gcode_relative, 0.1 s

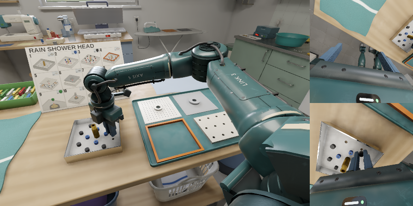R 495 -127 50, 0 0 -100, -94 -35 0, 13. L 481 244 253, 0 0 -100, 0 -100 0, 110. Base. Head -35 36. Camera 102 -50 443, 67 -46 -59, -57 -82 0

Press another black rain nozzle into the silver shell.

T1 G91 G1 X0.0 Y0.0 Z0.0 A0.0 B0.0 C0.0 S0.0
